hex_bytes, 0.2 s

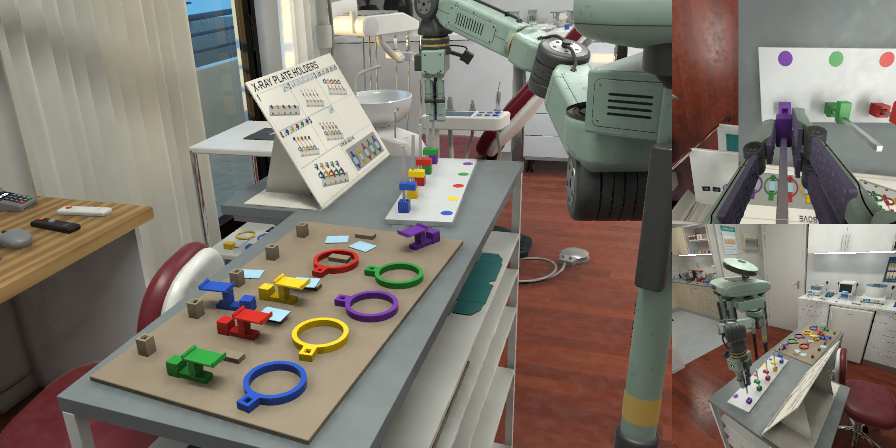R 213 333 1520, 0 100 0, -30 0 -95, 15. Base. Camera 468, -3 37 93, 100 7 0

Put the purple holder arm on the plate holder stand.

7FD7FF7F9800800800EC7800800800
